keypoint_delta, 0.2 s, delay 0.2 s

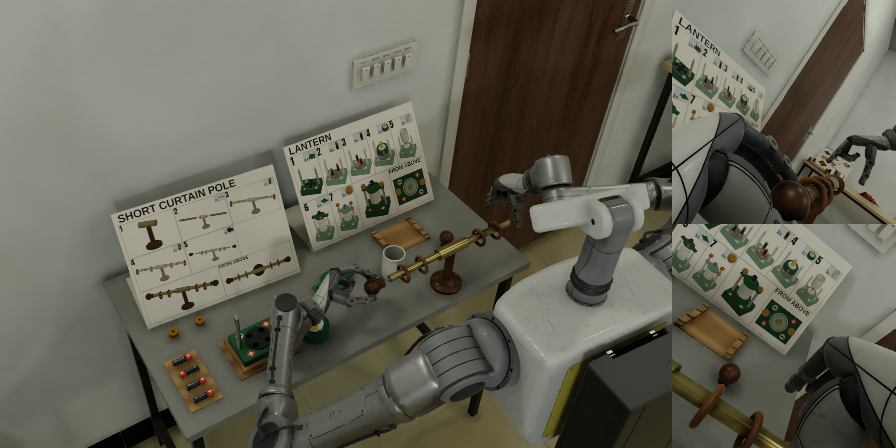R 444 1268 1399, 0 100 0, -53 0 85, 62, tips 10 -3 134, 16 102 137, 7 47 80, -11 44 71. L 99 1313 1184, 97 20 14, 7 31 -95, 33, tips 14 -24 134, 26 -72 135, 7 -73 135, -11 -46 60. Base. Camera 1441, 1 68 73, 100 -1 0

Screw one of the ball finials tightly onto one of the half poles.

R430488456490499516510500483t503517500i500491499m500500500r500500500 L500500500498496514500505486t500483496i499509498m500509497r500501501 B500500500
